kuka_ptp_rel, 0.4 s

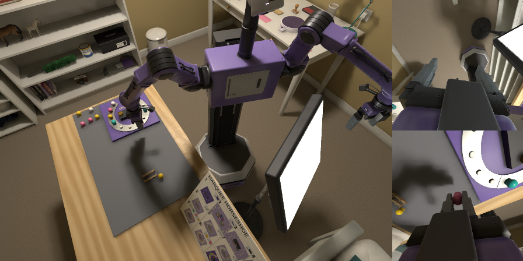R joints 148 19 -83 134 67 -44 -28, 94 -544 109, 1 0 -100, -100 4 -1, 24. L joints 160 -16 -37 105 50 -82 -19, 439 390 306, 0 0 -100, 0 -100 0, 94. Torso joints 737. Base. Camera 834 -356 1060, -56 8 -83, 19 98 -3

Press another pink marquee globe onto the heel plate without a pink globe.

R: PTP_REL {A1 6.38, A2 11.30, A3 -16.47, A4 -6.00, A5 -0.35, A6 -3.05, A7 -13.37}
R: GRIP(1.2)
L: PTP_REL {A1 -0.02, A2 0.01, A3 0.01, A4 -0.11, A5 0.01, A6 -0.11, A7 0.10}
